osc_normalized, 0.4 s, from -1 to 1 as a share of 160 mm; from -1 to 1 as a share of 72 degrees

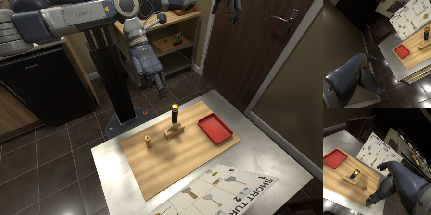R 490 63 1147, 0 0 -100, 100 0 0, 96, tips 15 -12 123, 24 105 124, 6 106 125, -10 40 71, -22 39 67. L 353 477 1233, 0 0 -100, -100 0 0, 96, tips 15 12 123, 24 -105 124, 6 -106 125, -10 -40 66, -21 -39 59. Base. Camera 858 -103 1521, -56 28 -78, 49 87 -4

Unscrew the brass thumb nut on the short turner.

[0.003, -0.011, -0.029, 0.005, -0.012, 0.021, -0.70, 0.001, 0.073, 0.006, 0.000, -0.094, 0.006, 0.001, -0.075, 0.000, -0.004, -0.007, -0.016, 0.006, 0.002, -0.030, 0.019, -0.040, -0.018, -0.002, 0.002, -0.021, -0.69, 0.000, -0.073, 0.006, -0.001, 0.094, 0.006, 0.000, 0.075, 0.000, 0.000, 0.000, 0.000, 0.000, 0.000, 0.000, 0.000, 0.000, 0.000]
